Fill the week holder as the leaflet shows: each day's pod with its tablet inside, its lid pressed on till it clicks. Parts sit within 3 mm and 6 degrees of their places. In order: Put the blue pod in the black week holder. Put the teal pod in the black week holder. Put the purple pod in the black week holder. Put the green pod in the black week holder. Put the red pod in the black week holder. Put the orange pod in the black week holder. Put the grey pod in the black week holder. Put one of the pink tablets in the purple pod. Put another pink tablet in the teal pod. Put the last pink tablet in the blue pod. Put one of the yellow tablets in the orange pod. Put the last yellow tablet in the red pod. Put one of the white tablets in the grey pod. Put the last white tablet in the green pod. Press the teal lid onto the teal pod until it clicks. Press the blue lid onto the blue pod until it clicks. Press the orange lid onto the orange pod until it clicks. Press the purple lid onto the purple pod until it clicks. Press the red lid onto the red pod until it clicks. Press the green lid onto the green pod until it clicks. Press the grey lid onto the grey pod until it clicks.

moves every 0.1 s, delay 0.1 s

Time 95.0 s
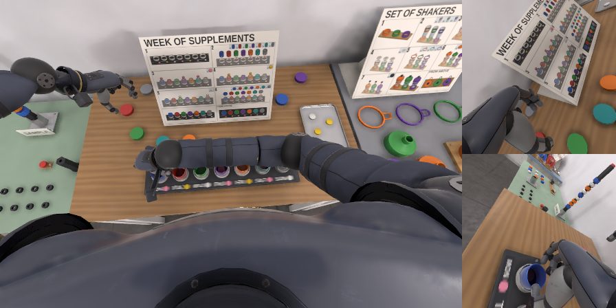C569 R438656295500600500403500525025t516518606i517573608m506544573r490540564l478539558e542611295 L414630346500600500444500417058t515490624i524417626m506417625r490460566l479461560e366560258 E494569

R500498500
R501496500
R503488501500502500500e502494507
R508481503500504500500e505493510
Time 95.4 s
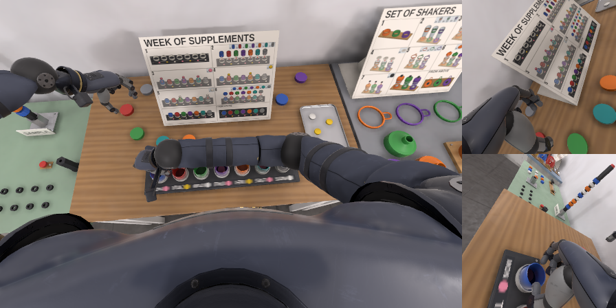C569 R438655295500600500403500525022t516521606i517573608m506544574r490540566l479539560e542611296 L414630346500600500444500417058t515490624i524417626m506417625r490460566l479461560e366560258 E494569

R520481506500506500500
R532484511499508500500
R542487514499509500500
R547490515500508500500
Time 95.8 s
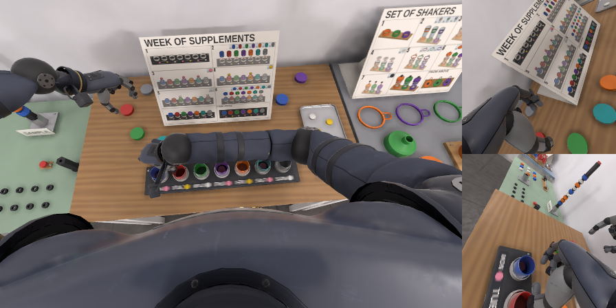C569 R447648298500600500406500534022t516521606i517573608m506544574r490540566l479539560e549610299 L414630346500600500444500417058t515490624i524417626m506417625r490460566l479461560e366560258 E494569

R548492516500508499500
R549494516500508499500e545493500
R549496516500508500500e547491498
R548497517500508500500
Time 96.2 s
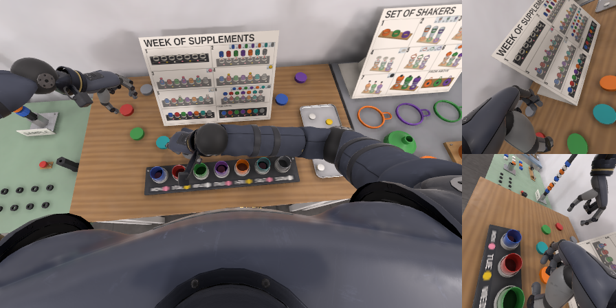C569 R468644305500600500411500546022t516521606i517573608m506544574r490540566l479539560e569608299 L414630346500600500444500417058t515490624i524417626m506417625r490460566l479461560e366560258 E494569

R548498516500508499500
R549498516500508499500
R549499516500508500500
R549500516500509500500
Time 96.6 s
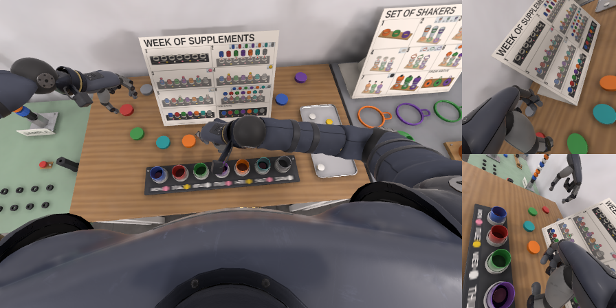C569 R489643313500600500417500556022t516521606i517573608m506544574r490540566l479539560e590604295 L414630346500600500444500417058t515490624i524417626m506417625r490460566l479461560e366560258 E494569

R549501516499509499500e541478485
R549500516499508500500e539474485
R548501517500508500500e537473483
R548502517500508500500
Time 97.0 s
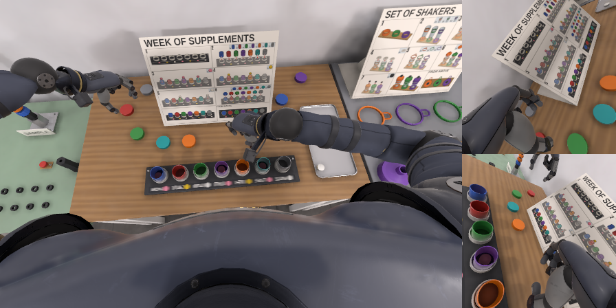C569 R511643320500600500426500567022t516521606i517573608m506544574r490540566l479539560e609594288 L414630346500600500444500417058t515490624i524417626m506417625r490460566l479461560e366560258 E494569

R549502516500508500500
R549502516500509499500
R549503516500509499500
R549504517500508500500
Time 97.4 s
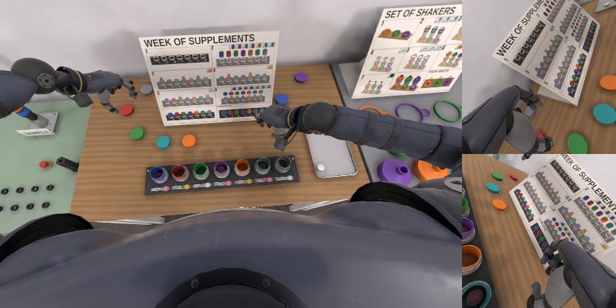C569 R533643327500600500435500576022t516521606i517573608m506544574r490540566l479539560e623582279 L414630346500600500444500417058t515490624i524417626m506417625r490460566l479461560e365560258 E494569

R549505517500508500500
R548505516500508500500
R548506516500508500500
R548506516500509500500
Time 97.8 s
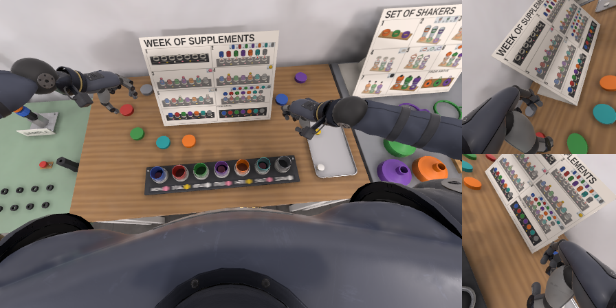C569 R555646335500600500445500583022t516521606i517573608m506544574r490540566l479539560e631570271 L414630346500600500444500417058t515490624i524417626m506417625r490460566l479461560e366560258 E494569

R548507516500509500500
R548509516500508500500
R548512516500508500500
R547514516501508499500
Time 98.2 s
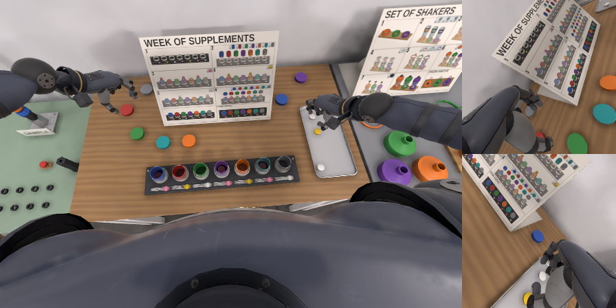C569 R576649342499600500456500590022t516521606i517573608m506544574r490540566l479539560e634563267 L414630346500600500444500417058t515490624i524417626m506417625r490460566l479461560e366560258 E494569

R541516514500508499500
R533518511500508500500
R521519507500507500500
R511518503500506499500
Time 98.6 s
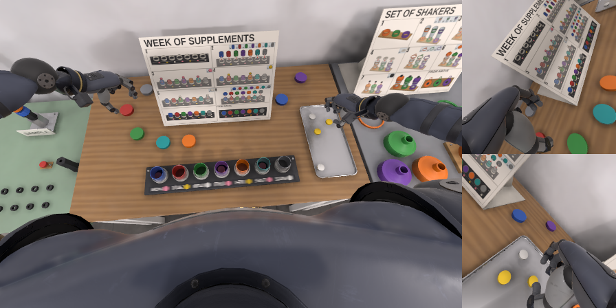C569 R594656348500600500468500595022t516521606i517573608m506544574r490540566l479539560e634563267 L414630346500600500444500417058t515490624i524417626m506417625r490460566l479461560e365560258 E494569

R504510501
R501503500
hold
hold
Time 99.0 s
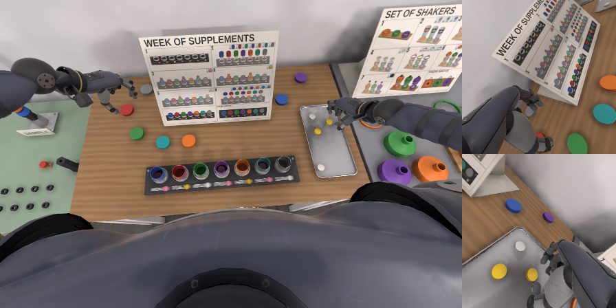C569 R597661349500600500473500596022t516521606i517573608m506544574r490540566l479539560e633566267 L414630346500600500444500417058t515490624i524417626m506417625r490460566l479461560e366560258 E494569

R499509501t501503500i501496500
R499518501t501504500i501495500
R499519500t501504500i501495500e495511506
R500514500t500503500i500495500e497506504
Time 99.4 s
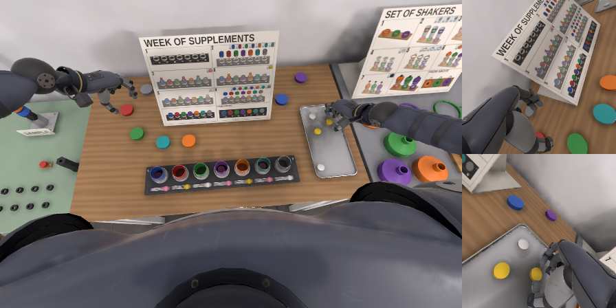C569 R597666349500600500473500596017t517524606i517568608m506544574r490540566l479539560e632569268 L414630346500600500444500417058t515490624i524417626m506417625r490460566l479461560e366560258 E494569

R500507500t500502500i500495500
Rt500502500i500495500
R501502498500500500500i500500501
Rt500500499i500499499m500500499r500500499
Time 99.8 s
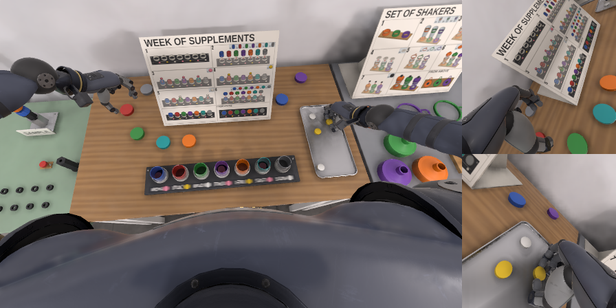C569 R597668350500600500473500596012t517527606i518564607m506544574r490540566l479539560e631571270 L414630346500600500444500417058t515490624i524417626m506417625r490460566l479461560e366560258 E494569

Rt500502499i500498499m500500497r500500497l500500497
Rt500501499
R500500499t500502500i500496500m500500497r500500497
R500493499m500500497r500500497l501500498
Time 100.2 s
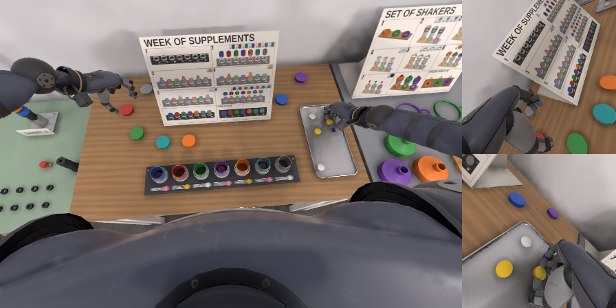C569 R597668349500600500473500596011t517528606i518564607m506544571r490540563l479539557e631571269 L414630346500600500444500417058t515490624i524417626m506417625r490460566l479461560e366560258 E494569

R498484499t500502499m500500497r500500497l501501498
R490476495i501496498m500500497l500501498
R479474488m500500497r499501498l500501498
R469476482t500501500i500497499m500500499
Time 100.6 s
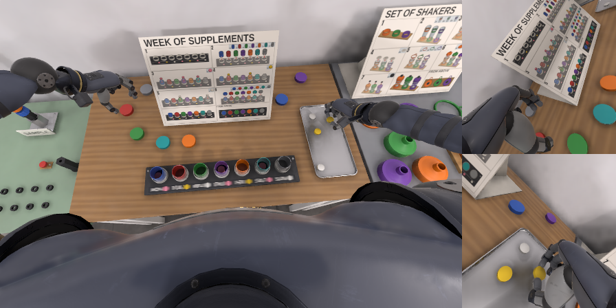C569 R594660347500600500473500596011t517528606i518564608m507544567r491540560l479540554e633567268 L414630346500600500444500417058t515490624i524417626m506417625r490460566l479461560e365560258 E494569

R461480478r500502499
R457485477t500502499i501496498
R456488476m500500499
R456490475
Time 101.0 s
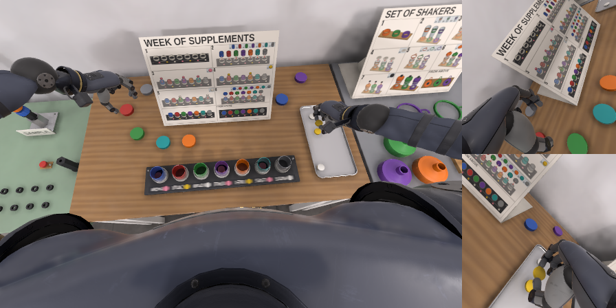C569 R576652338500600500473500596010t517528607i518564608m507544567r490542559l479540553e634565265 L414630346500600500444500417058t515490624i524417626m506417625r490460566l479461560e366560258 E494569

R455492475r499500499
R455494475
R455495476e488526508
R455496475
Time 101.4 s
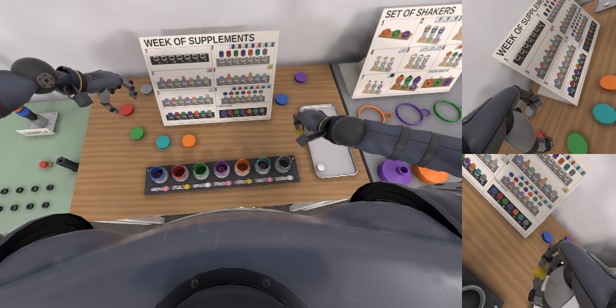C569 R556649327500600500473500596010t517529606i518564608m507544566r490542558l479540553e631573266 L414630346500600500444500417058t515490624i524417626m506417625r490460566l479461560e366560258 E494569

R455497476
R455499475
R455500475
R455501475
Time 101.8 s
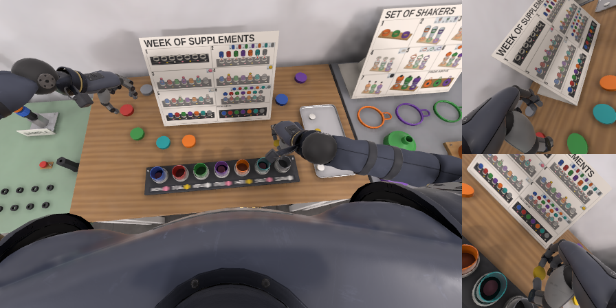C569 R536648316500600500473500596010t517529606i518564608m507544566r490542558l479540553e623589269 L414630346500600500444500417058t515490624i524417626m506417625r490460566l479461560e366560258 E494569

R455503475t500501499e462540505
R458506477t500500499i500497499m500500501r500500501
R464508480l500500501
R472512484m500500502r500500501
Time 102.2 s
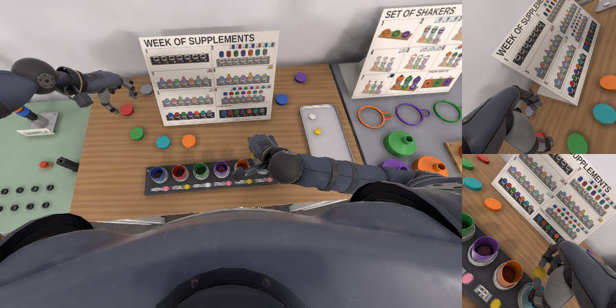C569 R517650305500600500473500596011t518528606i518564608m507544566r490542559l479540553e607607270 L414630346500600500444500417058t515490624i524417626m506417625r490460566l479461560e366560258 E494569

R481515489r500500501
R491514494
R498511498
R500506500
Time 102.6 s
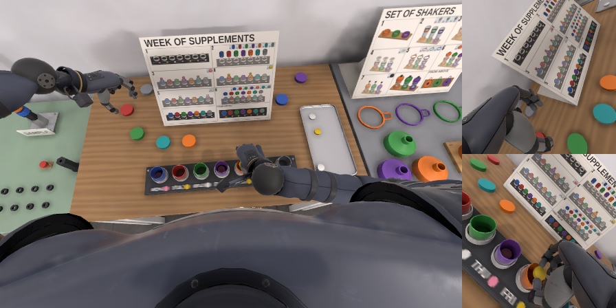C569 R510656301500600500473500596011t518528606i518564608m507544568r490541560l478540554e598614268 L414630346500600500444500417058t515490624i524417626m506417625r490460566l479461560e366560258 E494569

hold
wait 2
Ri500499500
Rt500499500i500501500
Rt500497500i500502500
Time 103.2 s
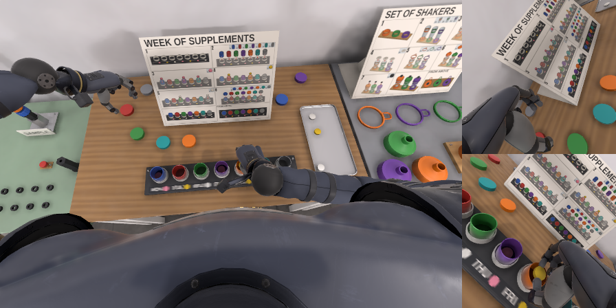C569 R510656301500600500473500596011t518528606i518564608m507544568r490541560l478540554e598614267 L414630346500600500444500417058t515490624i524417626m506417625r490460566l479461560e366560258 E494569

Rt500496501i500503500
Rt499496500i499504500
Rt499497500i499507500m500500503r500500502l500500502
Rt499498500m500500505r500500503l500499504
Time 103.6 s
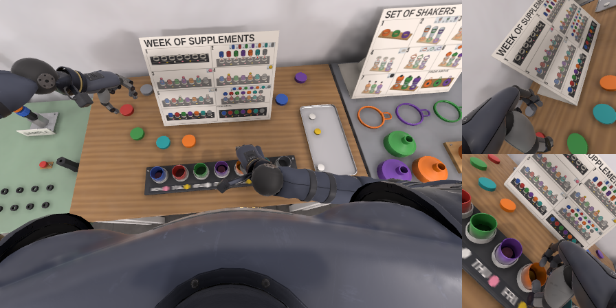C569 R510656301500600500473500596017t517524606i517567608m507544568r490541560l478540554e598614267 L414630346500600500444500417058t515490624i524417626m506417625r490460566l479461560e366560258 E494569

Ri500505500r500500503
Ri500503500m500500503l501499503
Ri500501500r500500502
Ri500499500
